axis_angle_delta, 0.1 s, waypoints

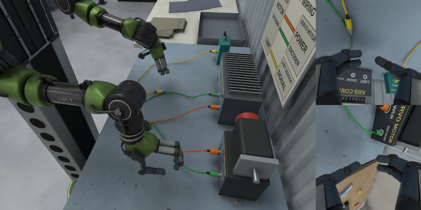R 430 -270 137, 70 -9 -71, 70 25 66, 33, tips 0 -25 130, 12 25 131, -12 25 130. L 331 244 90, 35 5 -93, -18 98 -2, 27, tips 0 22 129, 12 -21 131, -12 -22 131. Base. Camera 460 -523 645, -16 68 -71, 98 19 -4

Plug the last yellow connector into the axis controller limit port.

right position: 0.0 0.0 0.0; rotation: -0.44 -0.88 -0.17 0.2; gripper: 3.4; thumb: 0.0 0.0 0.0; index: 0.0 0.0 0.0; middle: 0.0 0.0 0.0
left position: -2.2 -4.5 -1.0; rotation: -0.19 0.98 0.06 16.9; gripper: 2.7; thumb: 0.0 0.1 0.0; index: 0.0 0.0 0.0; middle: 0.0 -0.1 0.0
base: 0.0 0.0 0.0
